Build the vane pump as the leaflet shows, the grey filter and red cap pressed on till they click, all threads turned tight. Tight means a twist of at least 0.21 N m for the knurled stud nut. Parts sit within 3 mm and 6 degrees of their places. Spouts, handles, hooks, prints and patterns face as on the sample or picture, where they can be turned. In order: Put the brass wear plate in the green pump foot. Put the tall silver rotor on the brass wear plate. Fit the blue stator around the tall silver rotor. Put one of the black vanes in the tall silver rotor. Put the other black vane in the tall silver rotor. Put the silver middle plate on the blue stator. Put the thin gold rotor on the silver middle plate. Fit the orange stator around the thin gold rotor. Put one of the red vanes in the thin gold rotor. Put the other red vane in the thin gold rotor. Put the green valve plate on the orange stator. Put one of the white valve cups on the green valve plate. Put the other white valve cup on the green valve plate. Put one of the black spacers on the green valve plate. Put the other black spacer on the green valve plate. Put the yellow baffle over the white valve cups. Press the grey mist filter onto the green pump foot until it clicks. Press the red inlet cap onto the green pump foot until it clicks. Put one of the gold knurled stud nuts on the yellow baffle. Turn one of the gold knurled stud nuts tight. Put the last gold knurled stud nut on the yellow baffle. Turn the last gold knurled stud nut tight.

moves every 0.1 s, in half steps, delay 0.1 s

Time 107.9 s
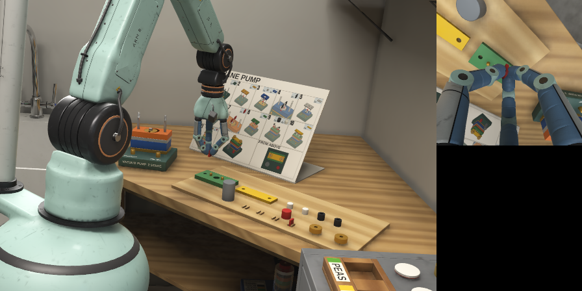C517 R497604582499600500410499544001t500486646i505502647m494502647e467484524

R416490593502484503500
R416492593502484503500
R417496592501484504500
R416496593502484503500
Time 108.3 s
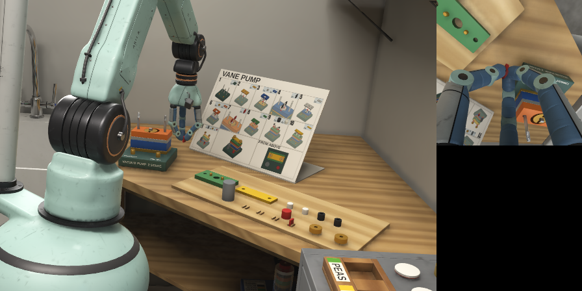C517 R479602601497600500406498533001t500486646i505502647m494502647e462488533

R416496593502484503500
R420496588501486502500
R425498582501486502500
R442500564502490503500
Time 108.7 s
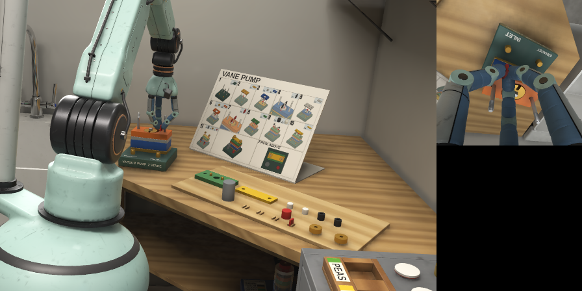C517 R460601621496600499403496522001t500486646i505502647m494502647e456496546

R461500543502494503500
R482500520503496501500
hold
hold
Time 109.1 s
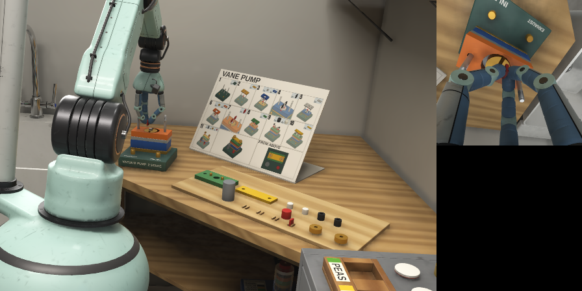C517 R451601631495600500401495516001t500486646i505502647m494502647e453501552

hold
R506516501
R508530502500502500500
R506530501
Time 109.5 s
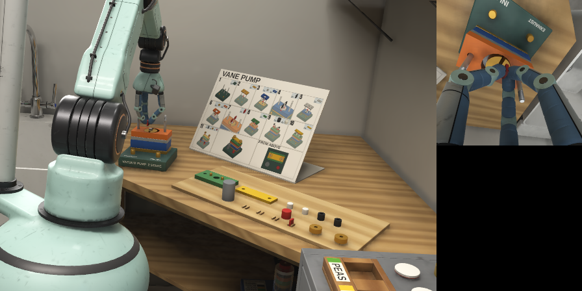C517 R451602631495600500401495516001t500486646i505502647m494502647e453501553

R503520501
R502510499
hold
R500500500
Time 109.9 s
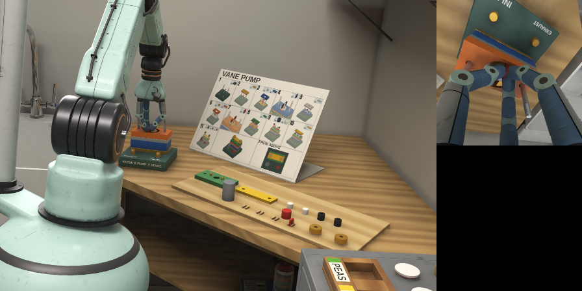C517 R452607631495600500402495517001t500486646i505502647m494502647e453503554

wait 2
R500502500
hold
R500502500499500498500
hold
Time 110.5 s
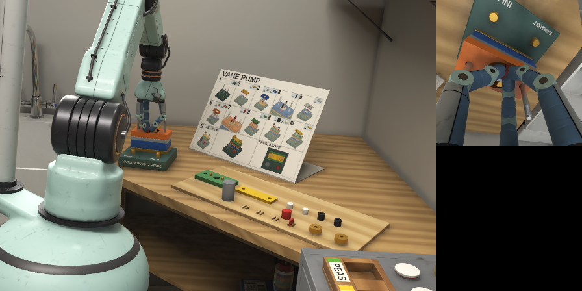C517 R452607631495600500402495517001t500486646i505502647m494502647e453503554

hold
hold
Rt500495499i502502500m499502500
hold
Rt500495499
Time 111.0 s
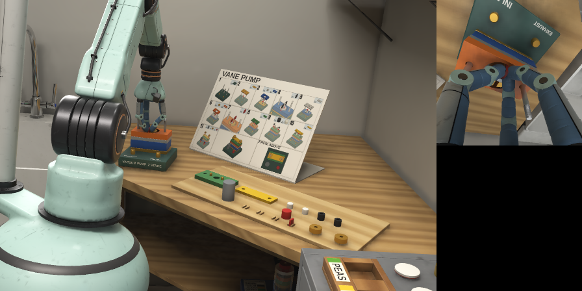C517 R452607631496600500402496517002t500485646i505502647m494502647e453503554

Rt500494499
Rt500493501
Rt500495502
Rt500498502
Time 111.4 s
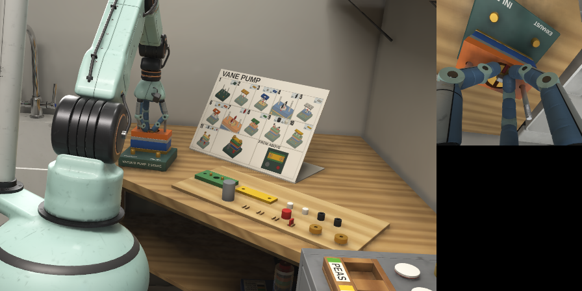C517 R452607631496600500402496517010t500477645i507504647m493504647e453503554

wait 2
Rt500501501
Rt500501500
hold
R500498500t500501499
R501482497501502502500
R507464493501508502500t500499500
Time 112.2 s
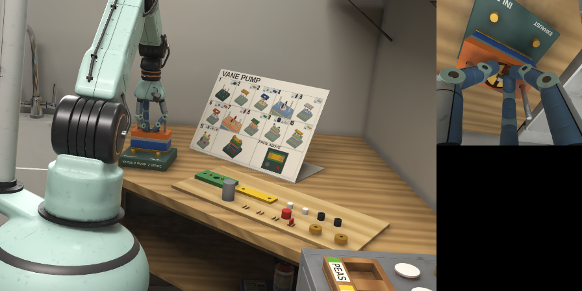C517 R452607631496600500402496517010t500477646i507504647m493504647e453503554

R525462473500526500500
R547470451500548500500
R567480431499568503500
R578488416499582503500
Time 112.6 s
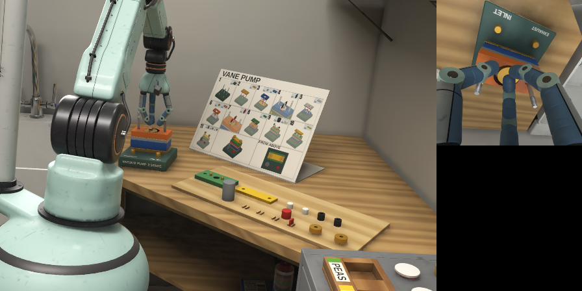C517 R457600626496600501407496536011t500476646i507504647m493504647e456497547

R584494409498588501500
R586498410498588501500
R585502411498588501500
R585504411498590501500
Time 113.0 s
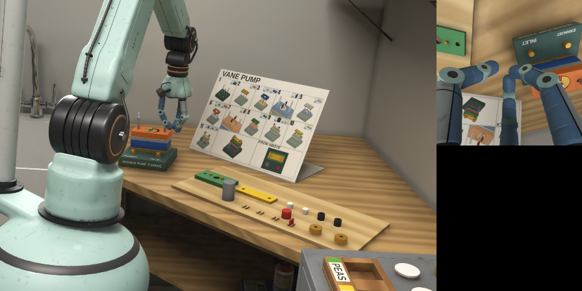C517 R476598607496600504448494585011t500476646i507504647m493504647e461488533

R586506410498590501500
R585508411498588501500
R585510408498590501500
R586512410498590501500
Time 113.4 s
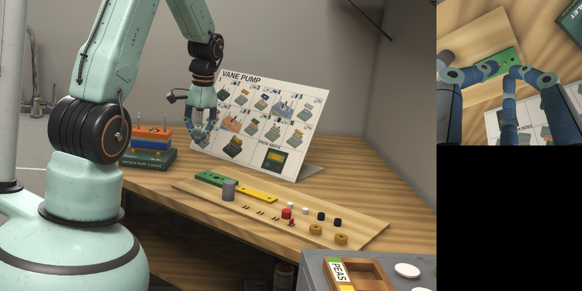C517 R495599588497600506513495599011t500476646i507504647m493504647e465483523

R585512411498588501500
R585514411497588502500
R586516410497590502500
R585520411496588501500
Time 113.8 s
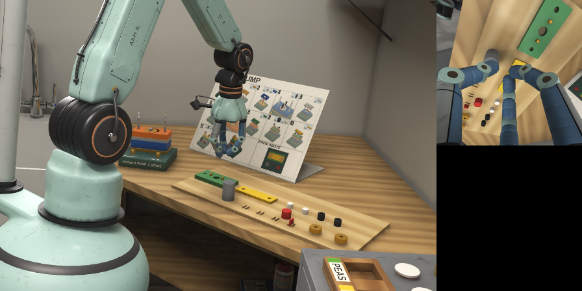C517 R514602568499600506572497569011t500476646i507504647m493504647e470482516

R585522411496588501500
R584522414497586502500
R584526414497586502500
R583530412496586501500
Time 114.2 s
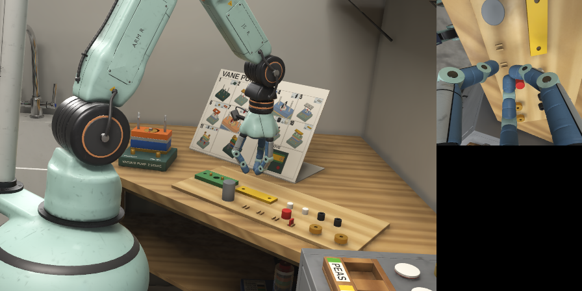C517 R532606549500600503600500510011t500476646i507504647m493504647e478484514

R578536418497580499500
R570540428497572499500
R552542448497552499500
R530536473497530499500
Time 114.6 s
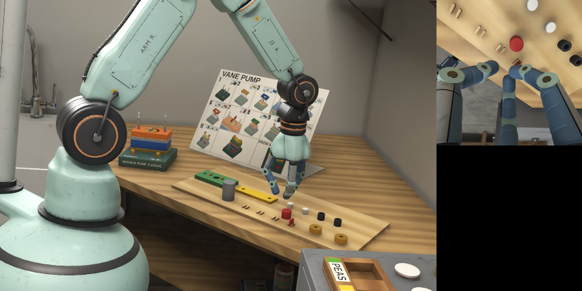C517 R551615530500600501584501446011t500476646i507504647m493504647e493491511

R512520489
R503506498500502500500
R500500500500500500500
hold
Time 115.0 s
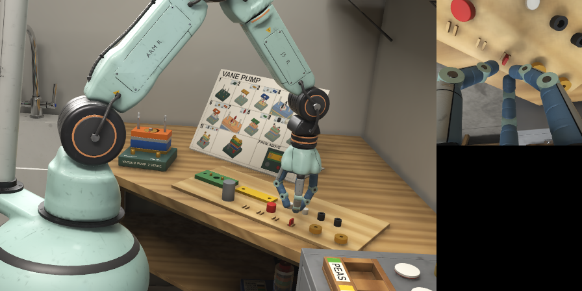C517 R554619528500600500579500439011t500476646i507504647m493504647e496493511

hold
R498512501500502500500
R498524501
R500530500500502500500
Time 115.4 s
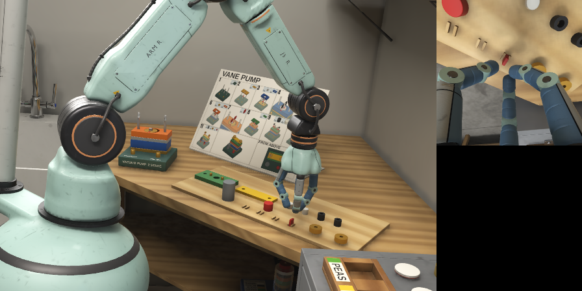C517 R553621528500600500578500438011t500476646i507504647m493504647e497494511

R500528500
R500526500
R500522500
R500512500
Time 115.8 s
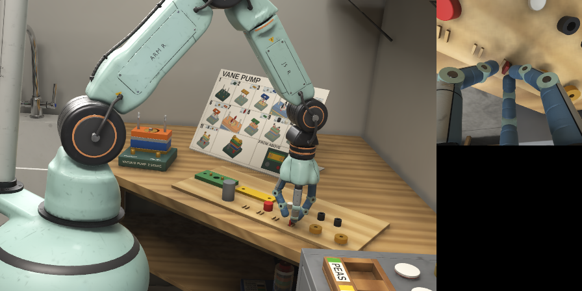C517 R553626528500600500578500437011t500476646i507504647m493504647e500496512

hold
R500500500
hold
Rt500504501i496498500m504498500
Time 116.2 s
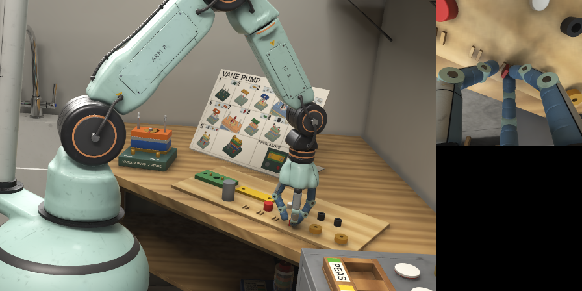C517 R553627528500600500578500438011t500476646i507504647m493504647e500497513

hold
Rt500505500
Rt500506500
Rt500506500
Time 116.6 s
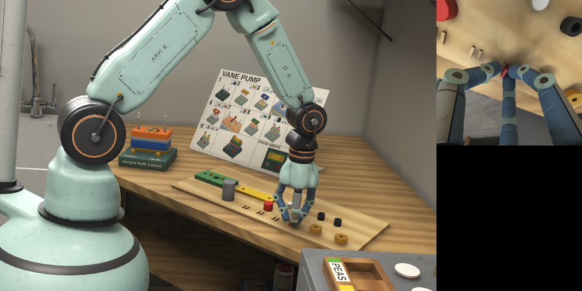C517 R553627528500600500578500438007t500480647i507503648m494503648e500497513

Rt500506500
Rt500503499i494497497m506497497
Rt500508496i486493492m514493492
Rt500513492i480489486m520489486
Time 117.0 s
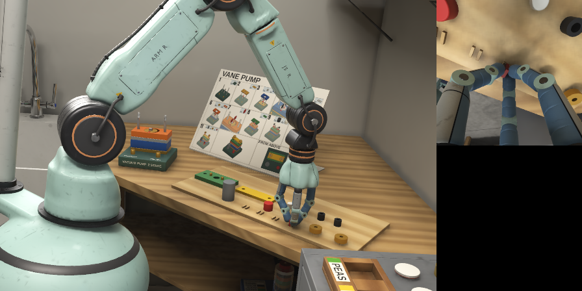C517 R553627528500600500578500438003t500485648i507503648m494503648e500497513

Rt500515492i478488484m522488484
R500498500i478488484m523488484
R498478504m522488484
R492458510
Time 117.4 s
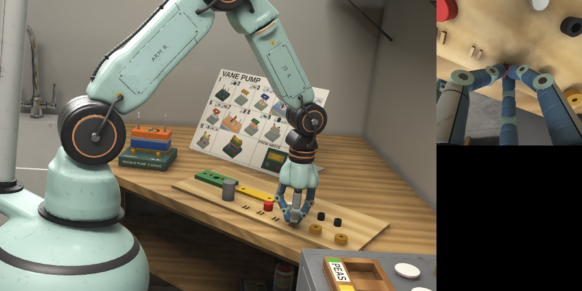C517 R553627528500600500578500438001t500486646i506502647m495502648e500497513

R474446530500496500500
R455442555499494498500
R436440577499490498500
R427444588500488500500
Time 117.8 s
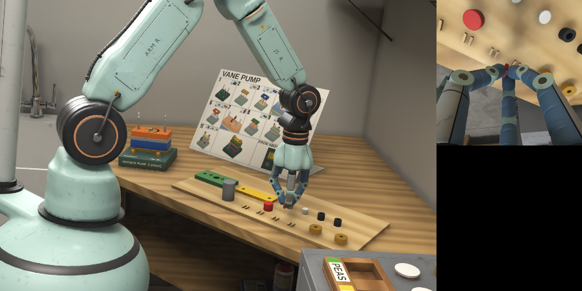C517 R548617534501600500580499439001t500486646i506502647m495502648e491491513

R422450592500488500500
R423452593500488500500
R421456594500488500500
R420460595501488502500
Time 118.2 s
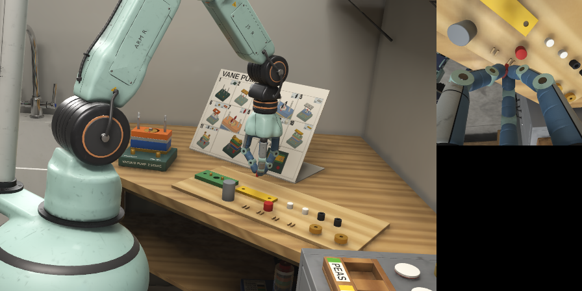C517 R531605554502600499585498447001t500486646i506502647m495502648e477484516

R419462598501488502500
R419462598500486500500
R418466599500486500500
R418468599501488502500
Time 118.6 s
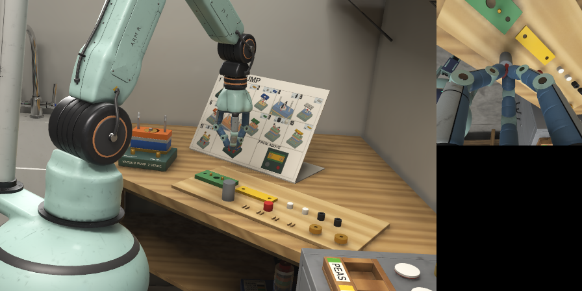C517 R511595577503600499590496457001t500486646i506502647m495502648e467483520

R418472599501488502500
R417476602500486500500
R418480599500486500500
R416482600500488500500
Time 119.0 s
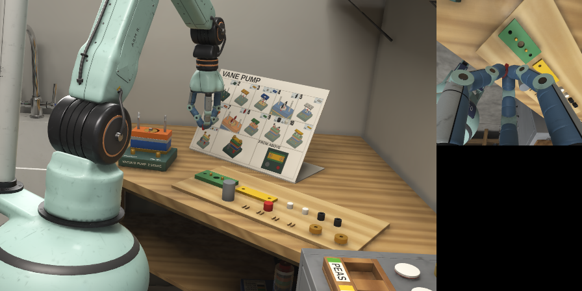C517 R495590595504600498593496465001t500486646i506502647m495502648e464484526

R418488599500488500500
R419494601500486500500
R415504603501486502500
R416516600501488502500
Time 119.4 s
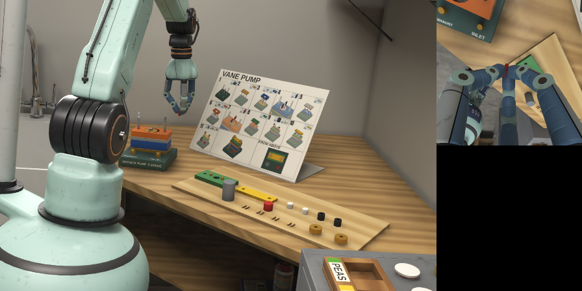C517 R474587620505600498597495475001t500486646i506502647m495502648e458494543

R427536588500488500500
R438554576500490500500
R460560549502494499500
R483550521503496501500
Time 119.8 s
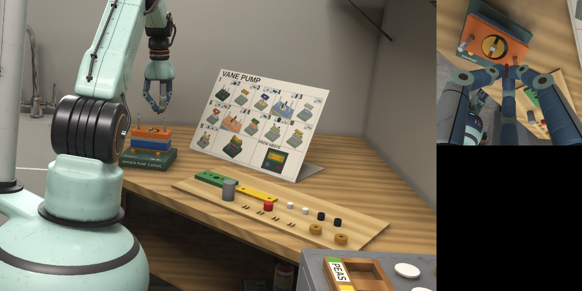C517 R458595638505600497598494483001t500486646i506502647m495502648e453506557

R498528504
R503510501
hold
hold
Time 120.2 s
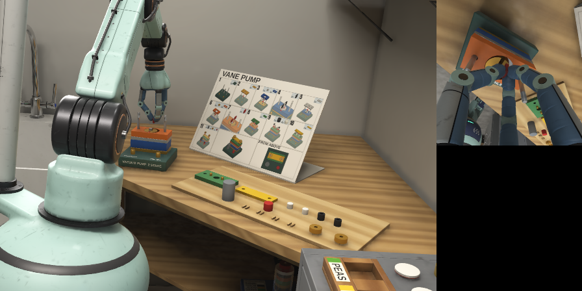C517 R457601639505600498599495484001t500486646i506502647m495502648e453508558

R495514496
R491528494
R493528497
R497520499
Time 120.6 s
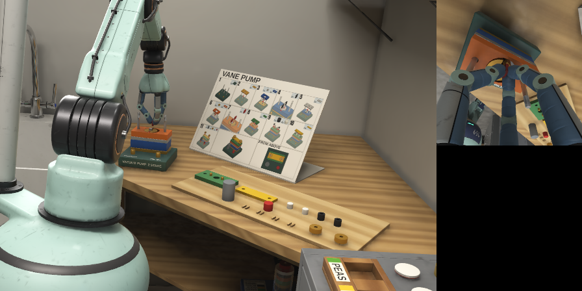C517 R456604638505600499599495484001t500486646i506502647m495502648e452508559

R500512500
hold
hold
hold
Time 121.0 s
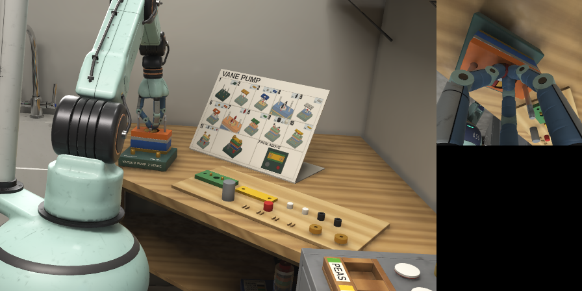C517 R456607638505600499599495484001t500486646i506502647m495502648e452509560

R500502500
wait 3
Rt500495499i502503500m497503500
Rt500490502
Rt500486504
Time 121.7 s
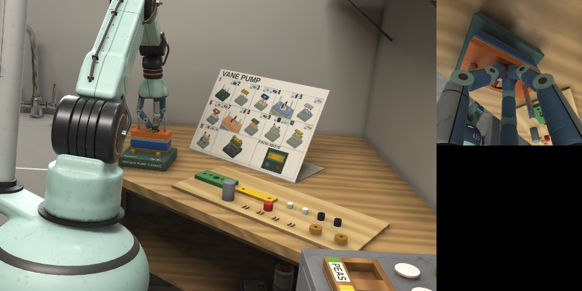C517 R456607638505600499599495484002t500485646i506502647m495502648e452509560

Rt500486503i500501499m500501499
Rt500486503
Rt500486502
Rt500486502
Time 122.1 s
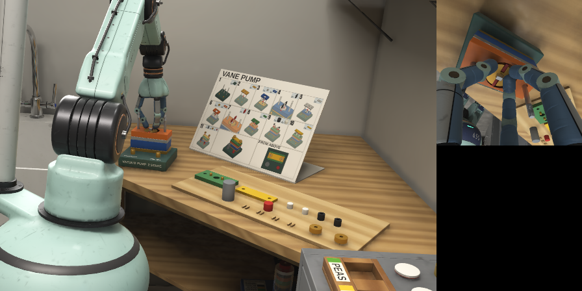C517 R456606638505600499599495484013t500473648i507504647m492504647e452509559

Rt500486502
Rt500486502
Rt500486501
Rt500486501
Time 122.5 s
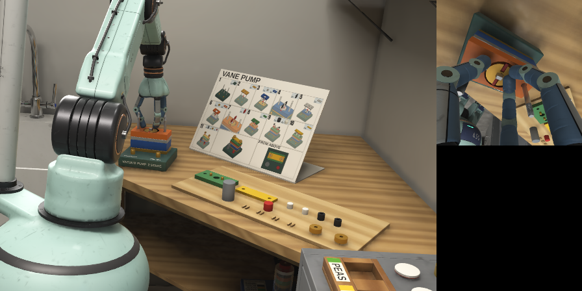C517 R456606638504600499599495484020t500463649i507504647m492504647e452509559

Rt500486500
R497504499t500486500
R497486499t500486500
R499462498t500486499
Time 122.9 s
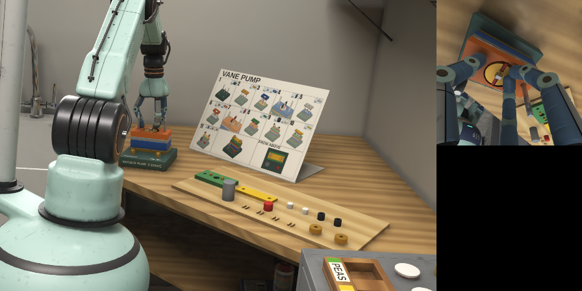C517 R456606638504600499599496484026t500454650i507504647m492504647e453509559

R508434494499496498500t500486498
R520422487499490498500t500486498
R544436468498476501500t500488498
R569458448498462501500t500492499
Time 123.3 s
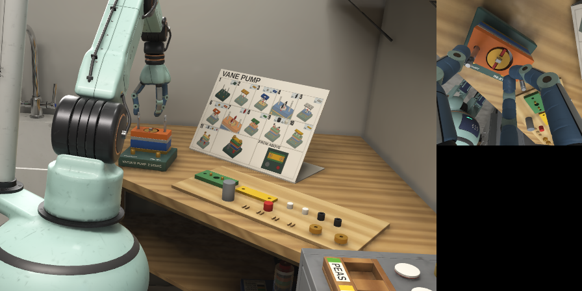C517 R459592636505600499599495490040t500433648i507504647m492504647e454502553

R589484435498452501500t500494499
R595506430498448501500
R597522429497448502500
R594532432497450502500
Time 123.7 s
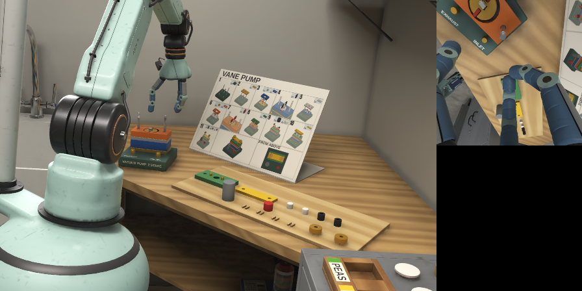C517 R476589624504600500598496521044t500426647i507504647m492504647e460495544

R592544433498450501500
R589550435498450501500
R586560437498452501500
R581568441499456503500
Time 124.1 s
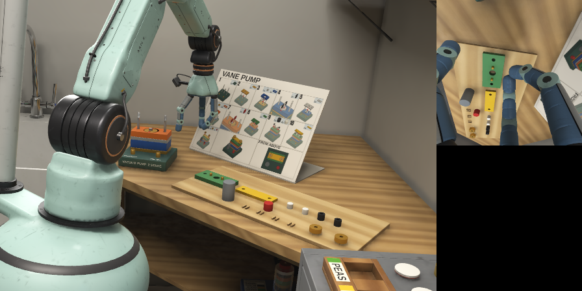C517 R499600608502600500580499560045t500426647i507504647m492504647e471494538

R564576452499464503500
R549582462500470500500
R530570480499482498500
R512550492
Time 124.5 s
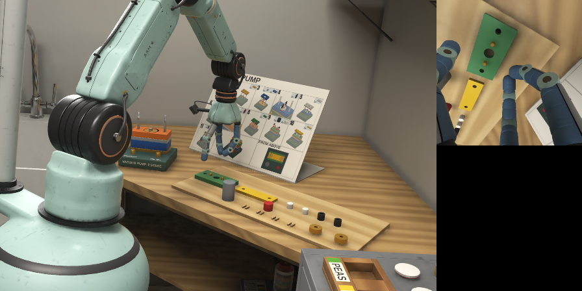C517 R511615599500600500564500577045t500426647i507504647m492504647e477498540

R502524499
hold
R500500500
hold
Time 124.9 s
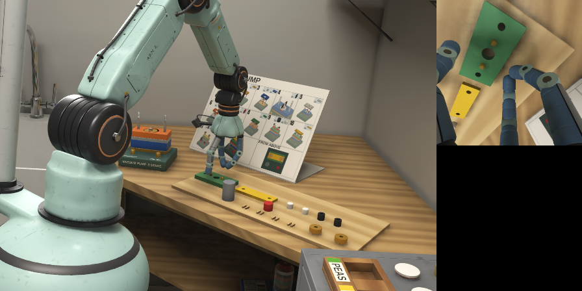C517 R512621598500600500562500578045t500426647i507504647m492504647e479501542

R500502500
R500512500500498500500
R499524498
R499530498
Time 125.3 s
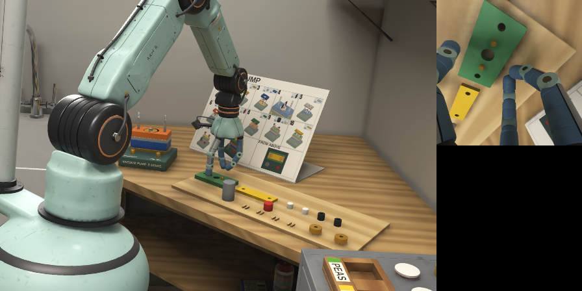C517 R512624598500600500562500579045t500426647i507504647m492504647e480502543

R500528500
R500526500
R499522498
R500512500
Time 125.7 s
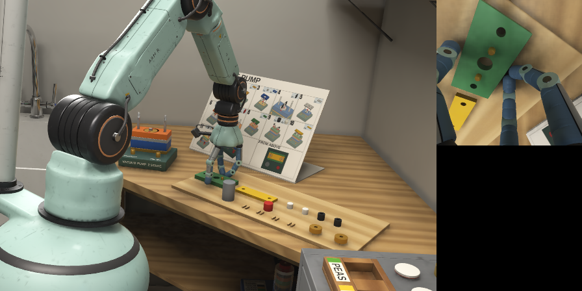C517 R512629598500600500562500579044t500426647i507504646m493504646e481504545

hold
Ri499501501m501500500
hold
Rt500512500i496499500m504499500
Rt500516500
Rt500510500i499500500m501500500
